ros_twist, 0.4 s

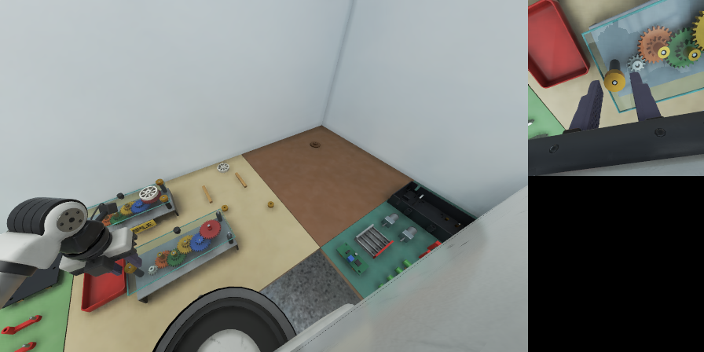R 531 208 118, 0 0 -100, -2 -100 0, 34. Base. Camera 244 -35 592, 64 -31 -71, -43 -90 0

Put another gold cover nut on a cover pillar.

twist: {linear: {x: 0.031, y: -0.158, z: 0.073}, angular: {x: 0.00, y: -0.01, z: 0.47}}
gripper: {position: 0.042}
cmd_vel: {linear: {x: 0.000, y: 0.000}, angular: {z: 0.000}}
